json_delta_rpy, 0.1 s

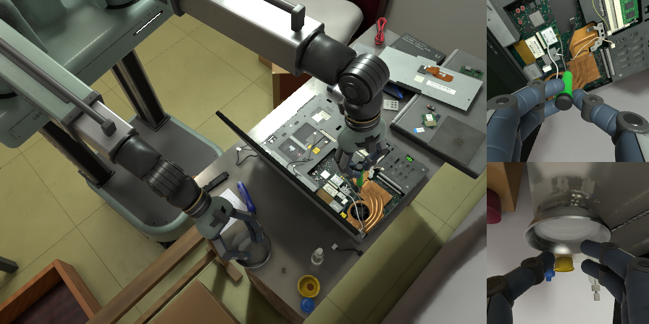R 681 -124 45, 70 10 -71, -15 99 -1, 26, tips 0 -22 146, 12 21 146, -12 21 147. L 788 131 140, 19 -1 -98, 58 81 11, 6, tips 0 11 145, 12 -11 146, -12 -13 146. Camera 864 -259 828, -36 32 -87, 78 62 -10

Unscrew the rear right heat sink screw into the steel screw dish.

{"left": {"position": {"x": -0.6, "y": 0.1, "z": -0.2}, "rotation": {"roll": 2.1, "pitch": 0.4, "yaw": -10.5}, "grip": 0.00}}
